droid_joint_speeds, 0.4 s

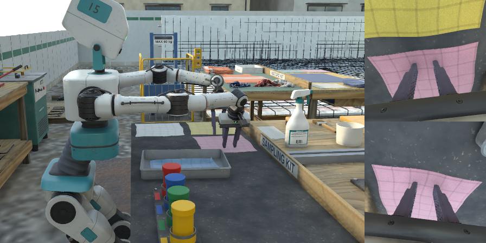R joints 91 8 -94 38 -63 75 -63, 629 -16 31, 0 44 -90, -100 0 0, 37. L joints 98 21 -110 45 -60 79 -71, 630 184 28, 0 -24 -97, 100 0 0, 36. Torso joints 266. Base. Camera 180 -1650 558, 14 96 -24, 99 -14 0

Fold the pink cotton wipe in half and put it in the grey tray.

[-0.01, -0.01, 0.00, -0.02, 0.00, 0.00, -0.01, 0.71, -0.01, 0.00, 0.00, -0.01, 0.00, -0.01, 0.00, 0.72, 0.000, 0.000, 0.000, 0.000]
